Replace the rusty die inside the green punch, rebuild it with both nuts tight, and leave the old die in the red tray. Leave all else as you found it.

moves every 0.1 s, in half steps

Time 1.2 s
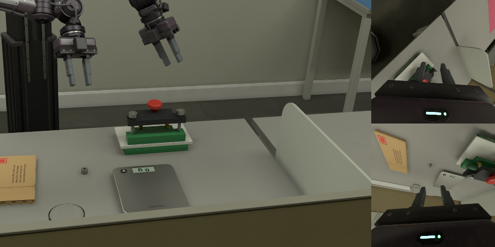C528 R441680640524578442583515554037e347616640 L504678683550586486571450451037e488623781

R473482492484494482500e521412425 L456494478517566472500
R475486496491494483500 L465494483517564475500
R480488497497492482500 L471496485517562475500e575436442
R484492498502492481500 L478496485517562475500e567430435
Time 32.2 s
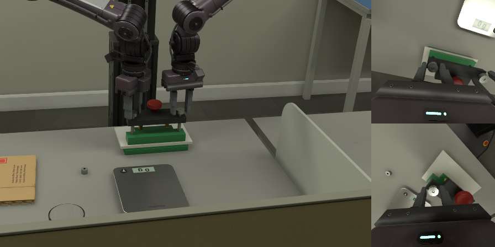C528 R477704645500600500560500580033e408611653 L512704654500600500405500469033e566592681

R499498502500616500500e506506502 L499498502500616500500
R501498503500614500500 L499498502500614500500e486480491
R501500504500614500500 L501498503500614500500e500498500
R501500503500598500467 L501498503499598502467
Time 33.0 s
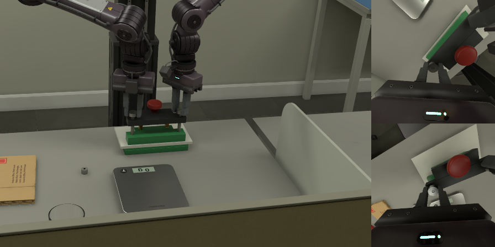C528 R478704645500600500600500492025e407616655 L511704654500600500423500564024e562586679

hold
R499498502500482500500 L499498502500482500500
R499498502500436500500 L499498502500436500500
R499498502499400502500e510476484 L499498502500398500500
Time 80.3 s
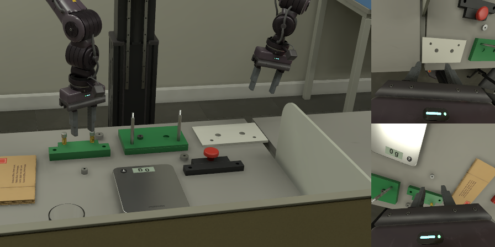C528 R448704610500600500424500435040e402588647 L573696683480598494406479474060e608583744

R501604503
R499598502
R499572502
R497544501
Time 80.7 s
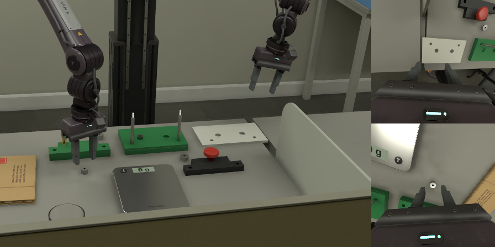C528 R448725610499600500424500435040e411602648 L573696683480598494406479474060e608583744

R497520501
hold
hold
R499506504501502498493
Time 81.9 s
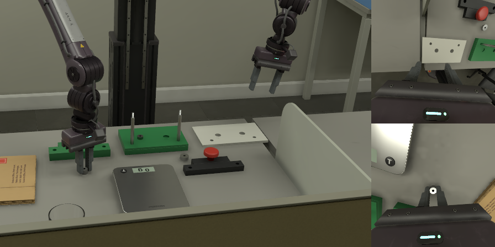C528 R448732611500600500423500436016e414607649 L573696683480598494406479474060e608583744

hold
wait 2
R499480502
R499458504
R502430507
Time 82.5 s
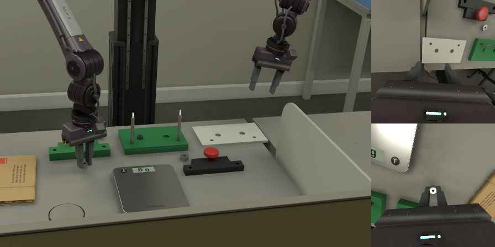C528 R448726611500600500423500436016e412604648 L573696683480598494406479474060e608583744

R512410515
R538418536e484450490
R564442560
R580470574
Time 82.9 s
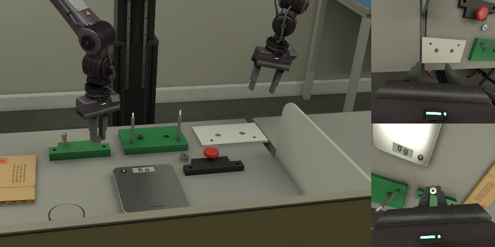C528 R459710620500600500423500436016e406593647 L573696683480598494406479474060e608583744

R589490579
R590500582
R589500579
R588498581
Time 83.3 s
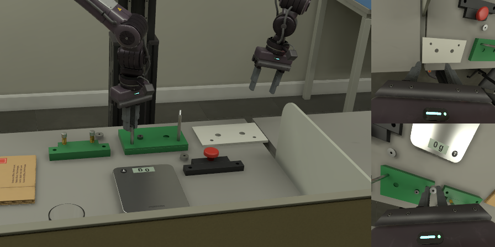C528 R477710636500600500423500436016e417597645 L573696683480598494406479474060e608583744

R588498581e573520502
R586502581e580520507
R582506575
R564514558
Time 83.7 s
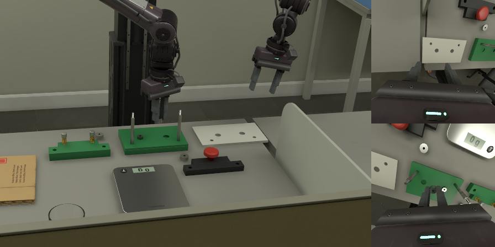C528 R498711655500600500423500436016e434602647 L573696683480598494406479474060e608583744

R541524540
R517532519
R502532505
R496520501
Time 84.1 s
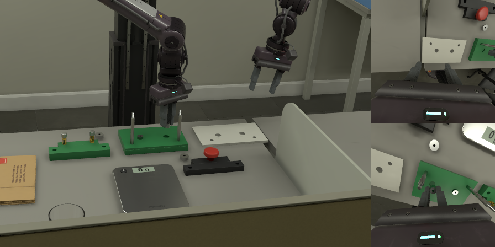C528 R502718658500600500423500436016e441607650 L573696683480598494406479474060e608583744

hold
hold
hold
R501506504495500496500
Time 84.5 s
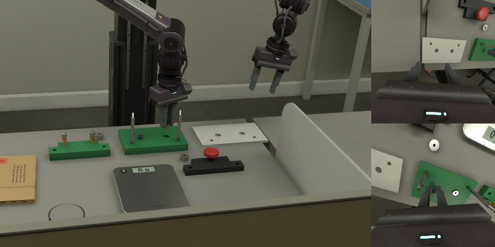C528 R502718658500600500423500436016e441607650 L573696683480598494406479474060e608583744

R502514507490498492500
R498522506489498490500
R497524503489500490500
R497522501489500490500
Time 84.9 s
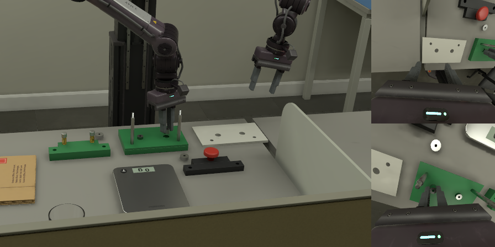C528 R503723659507599491424500435016e438610651 L573696683480598494406479474060e608583744

R497516501491500490500
R497512503
R497508501
R497504501
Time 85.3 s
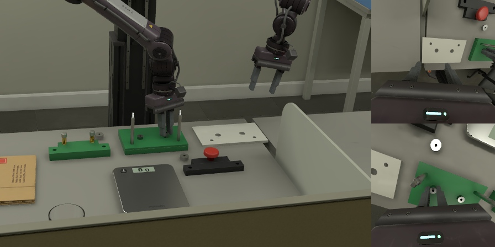C528 R502726659510599488424500435016e437612651 L573696683480598494406479474060e608583744

R496500505
R495500507
R494500504
R494502504505500504500
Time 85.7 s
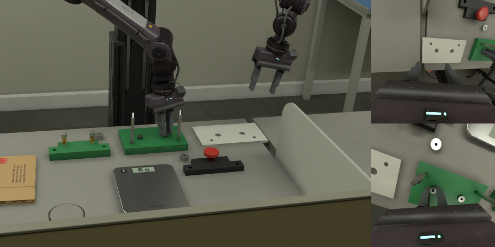C528 R502726659510599488424500435016e436612651 L573696683480598494406479474060e608583744

R494502504510500508500
R497502503513500511500
R499502502513500511500
R499500502509500510500
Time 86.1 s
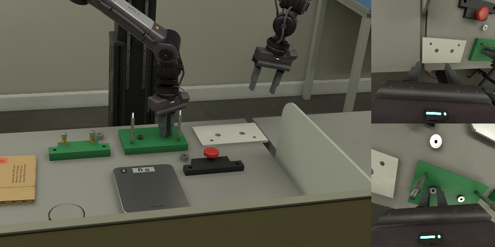C528 R502727659502600498424500435016e440612653 L573696683480598494406479474060e608583744

R499500502506500506500
hold
R499500502
hold
R497500501
hold
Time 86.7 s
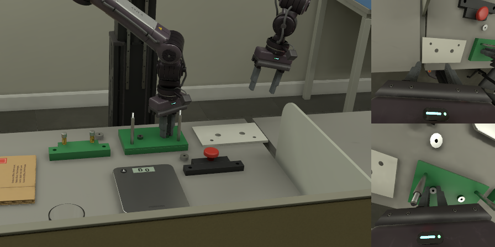C528 R502727659500600499424500435016e443613653 L573696683480598494406479474060e608583744

hold
R497498501500500500517
hold
hold
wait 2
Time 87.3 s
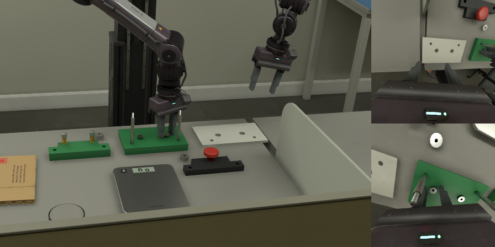C528 R502727659500600500424500435030e443613653 L573696683480598494406479474060e608583744

hold
R498496499
R498480499
R499456502
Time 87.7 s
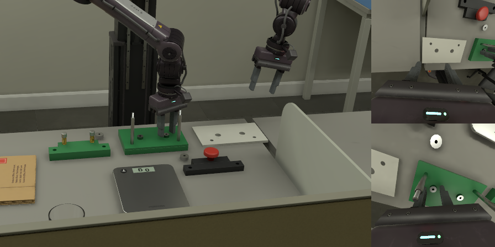C528 R502724659500600499424500435033e442612653 L573696683480598494406479474060e608583744

R502424505501502498500
R514400509501508496527 L497500501
R549412523505522491500 L497512503
R583442541508538484500 L497530503
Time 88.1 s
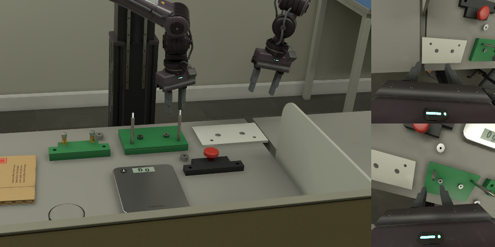C528 R510706663506600502417506445033e440605649 L573698683480598494406479474060e608584743

R602486552511546481500e543524521 L499560502
R604526549511546481500 L497584501
R575566534509534486500 L497596501
R540592520505518491500 L497590501
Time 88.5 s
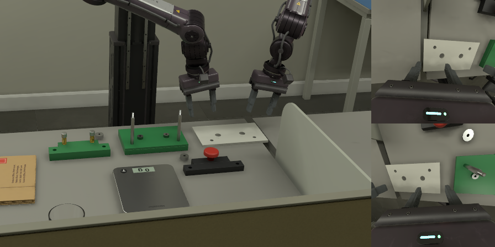C528 R529712671518598505406518471060e449613656 L573715683479598495406479474060e606591734

R512582508502508494500 L495566502
R499554502 L495538502
R496528501 L497516501
hold
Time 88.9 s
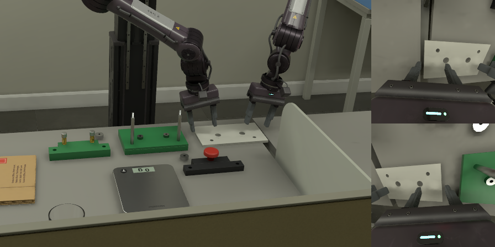C528 R531725672520598506406521475060e452619661 L573725683480598494406479474060e604596729

hold
L499498502
R497502501 L497500501
R499514502 L495514502
R503526503500498500500 L493528502
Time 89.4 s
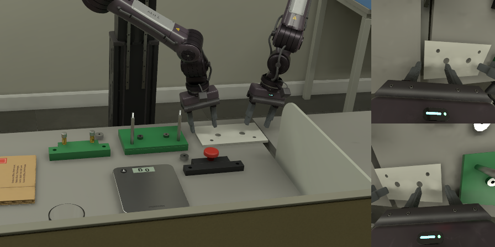C528 R531727672520598505406521475060e452620662 L573727683480598494406479474060e604597729

R507526505 L487526500
R511518506 L484516497
R513508505 L484508497
R509500503 L486500497
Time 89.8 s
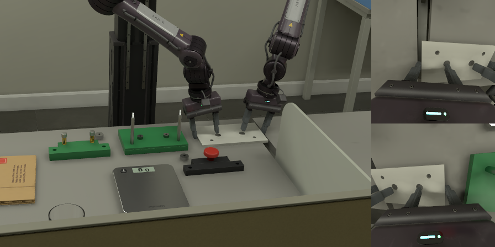C528 R533731673519598506406520474060e456622666 L571731683480598494406479474060e602600726

R509498505 L485498499500500500500
hold
hold
R509486505 L486486497
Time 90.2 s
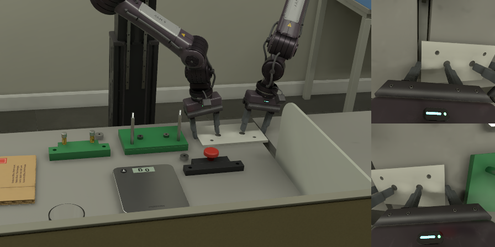C528 R533731673518598505405519474061e457622666 L571731683482598495405481473061e602601725

R509472505 L486474497e504484499
R508452507 L486454497
R508436507 L486436497
R508420507 L486420497
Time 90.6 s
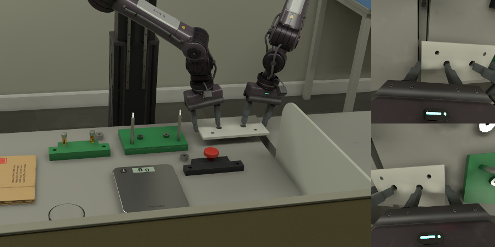C528 R533725673518598505405519474061e455619662 L571725683482598495405481473061e604595729

R508410507 L486412497
R506408506 L484410497
R505410504 L480412495
R492420499 L469422491
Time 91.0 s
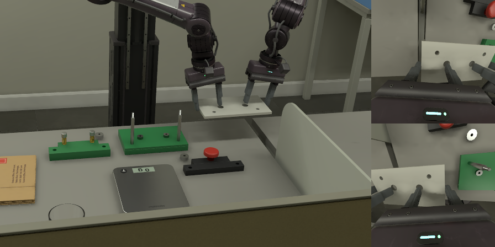C528 R533705673518598505405519474061e451612656 L570704683482598495405481473061e607587738

R475434493 L452436486
R454458486e448478472 L431462478
R436482482e433484475 L414484472e490504444
R428492477 L404492471e486506432
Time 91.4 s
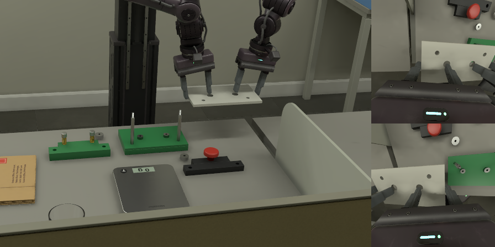C528 R522696669518598505405519474061e440607650 L559696679482598495405481473061e607586733

R426494476 L403494469
R427494479 L404496471
R427494479 L406494472
R427494479 L405494474
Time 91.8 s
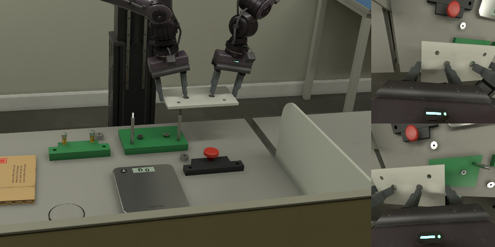C528 R504696663518598505405519474061e422605647 L541696673482598495405481473061e602589718

R428494477 L404494471
R426494476 L404496471e453518429
R426494476 L405496469e450512430
R429496478 L406496472
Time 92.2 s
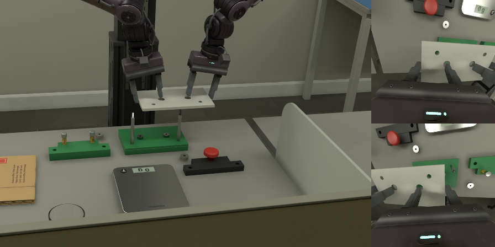C528 R486696657518598505405519474061e404601649 L523696667482598495405481473061e592593703

R436498482 L414496474
R458502487 L436500482
R480504495 L459506490
R499502502 L477504494
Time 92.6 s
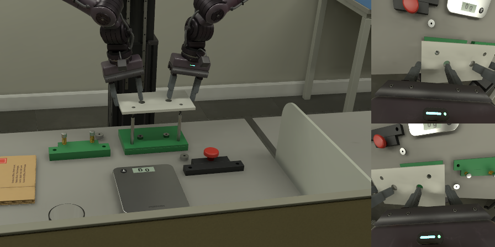C528 R474697653519598505405519474061e393599653 L511697663482598495405482474061e584596694

hold
hold
L489494501
hold
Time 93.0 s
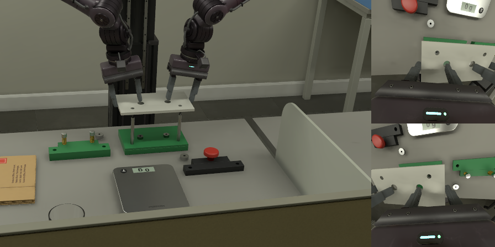C528 R473698653518598505405519474061e393599653 L510698663482598495405481474061e583596694

R513502506 L490502499
R514510507 L494510500
R514516507 L494516500
R513516505e510506497 L490518499
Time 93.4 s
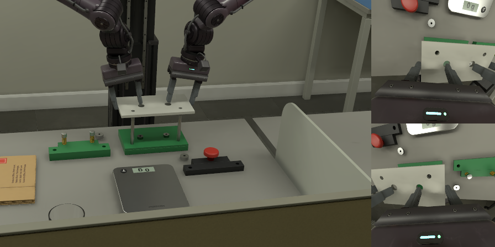C528 R474701653518598505405519474061e394601653 L511701663482598495405481474061e583598694

R511514504e510504497 L490514499
R511508504 L488508498
R511502506 L488504498
R511498506
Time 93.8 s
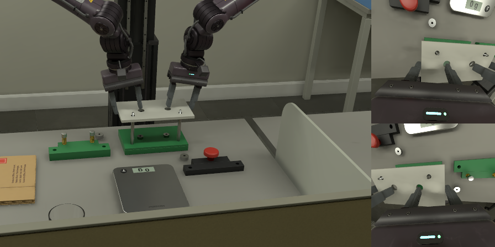C528 R474704653518598505405519474061e395601653 L511704663482598495405481474061e582599694

hold
L489494501
hold
R511504506 L490502499
R510514508 L490514499
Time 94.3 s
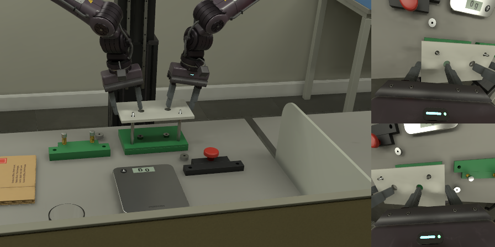C528 R474705652518598505405519474061e395602653 L511705663482598495405481474061e582600694

R512530508 L489530501
R513544505 L489544501
R511554504 L489554501
R511558506 L490558499
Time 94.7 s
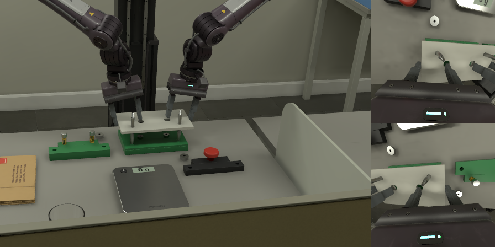C528 R474715653518598505405519474061e398607654 L511715663482598495405481474061e579605694

R511548506 L488548498
R511532506 L489534501
R513520506 L489522501
R511514506 L490514499
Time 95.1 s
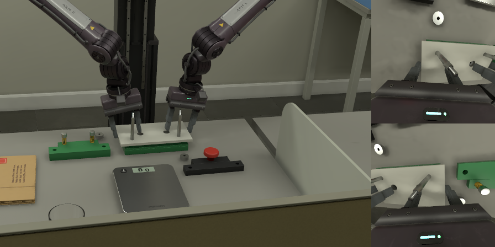C528 R474724653518598505405519474061e400611655 L511724663482598495405481474061e576610695

R511506504 L490506499
hold
hold
R499496502 L499496502
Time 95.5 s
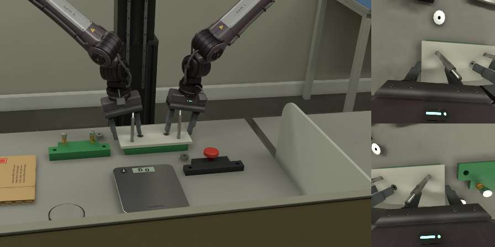C528 R474725653518598505405519474061e401612655 L511725663482598495405481474061e576611695

R490490499 L509490505
R487464500 L513466505e520474503
R491436501500502500500 L509438503
R494412498500508500500 L503408503
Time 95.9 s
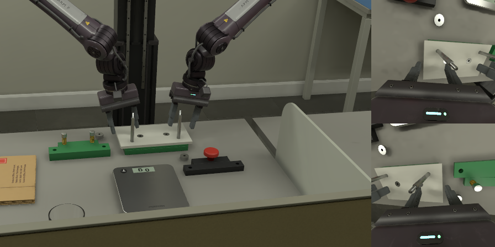C528 R472718652520598505406521474060e396608655 L513718663480598494406479474060e580606696

R487404495503518503522e470452494 L504392501502496501520
R467422486507546509500e468460500 L513394486505480498500
R447450475511574512500e467476510 L530414468510460495500
R435476469512590515500 L547446449515432494500
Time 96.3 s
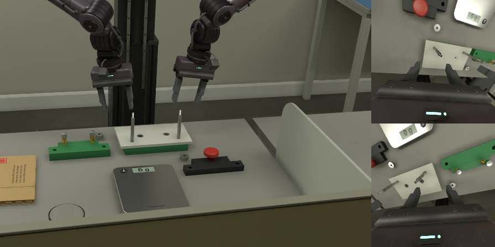C528 R465701649516599504402516508072e388600656 L516696660482598495411482459071e586595697

R431494468511598517500 L561474434517412493500
R429500467507600517500 L567490430516404491500e484500484
R431500466505600517500 L567498428514402490500e476502477
R435508469502596513500 L569502429512402489500
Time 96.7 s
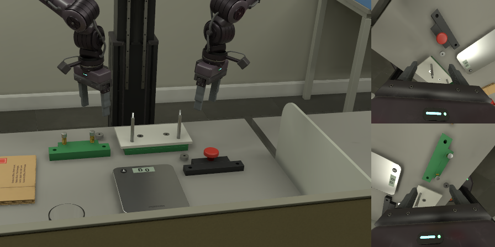C528 R450701641506600501434503575082e382599660 L530693644491600497460494409080e584595694

R441516473501584511500 L566506432510404489500
R459534484499556508500 L556526443506418489500
R481548493499528504500 L542552457503436492500
R496548501499510502500 L526578475499464496500
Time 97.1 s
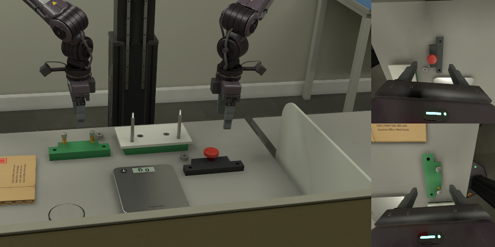C528 R440708637500600500473500596082e380602662 L543699631499600500521501402080e576600690

R501538503 L511592493499488497500
R501522503 L503576503
L501548504
L499522504
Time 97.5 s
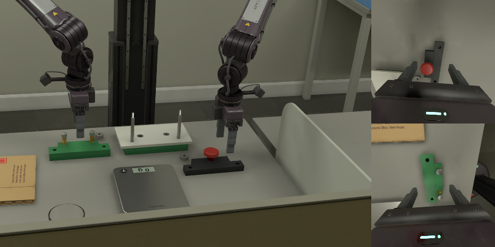C528 R440714636500600500474500597082e382605662 L544716629500600500527500404080e569608688

hold
hold
hold
hold
R501498503 L501498503
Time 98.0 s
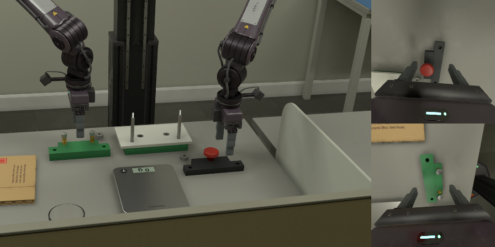C528 R440714636500600500474500596082e382605662 L544717629500600500526500404080e569608688

R503498503e509496493 L503498503
R505498504 L505498504
hold
hold
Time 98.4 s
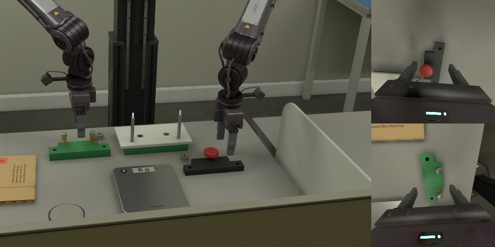C528 R441714637500600500474500596082e382604661 L544717629500600500526500404080e569608688

hold
R497508501 L501518503
R497522501 L504540501
R499538502 L504548501
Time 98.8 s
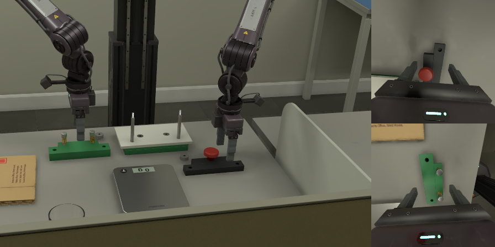C528 R441717637500600500474500596082e383605661 L545722629500600500526500404080e566611688

R500550500 L501542503
R500542500 L501526503
R499526504
R501512504
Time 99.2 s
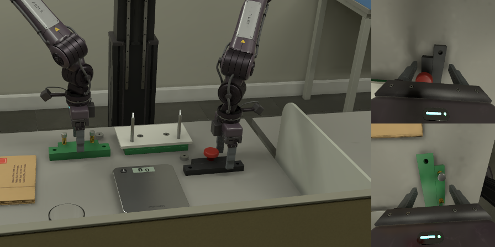C528 R440726636500600500474500596082e386609661 L545727629500600500526500404080e562614688

hold
hold
hold
R502508501 L501508504
R502520501 L499518504
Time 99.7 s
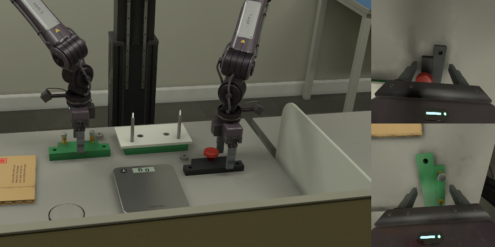C528 R440727636500600500474500596082e387610661 L545728629500600500526500404080e561615688

R501524503 L499522504
R501520503 L501518504
R499512502 L501510504
hold
